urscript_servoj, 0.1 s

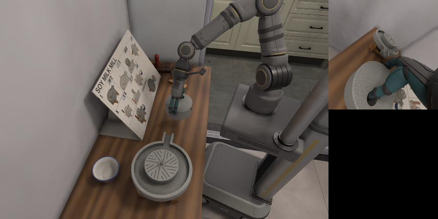R joints 50 31 76 120 12 39 -81, 368 207 117, -1 4 -100, -3 100 4, 69, tips 14 -1 105, 20 81 105, 5 81 105. Torso joints 506. Base. Camera 157 753 761, 29 -59 -75, -90 -43 -1
servoj([0.8744, 0.5350, 1.3182, 2.1008, 0.2098, 0.6724, -1.4081])
rq_move(36)
set_thumb([0.014, -0.001, 0.105])
set_index([0.020, 0.081, 0.105])
set_middle([0.005, 0.081, 0.105])
set_torso([0.506])
set_base([0.000, 0.000, 0.0000])

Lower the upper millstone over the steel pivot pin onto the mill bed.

servoj([0.9258, 0.3447, 1.4651, 2.1293, 0.3607, 0.5735, -1.1992])
rq_move(83)
set_thumb([0.015, 0.041, 0.099])
set_index([0.018, 0.057, 0.105])
set_middle([0.005, 0.058, 0.102])
set_base([0.000, 0.000, -0.0001])
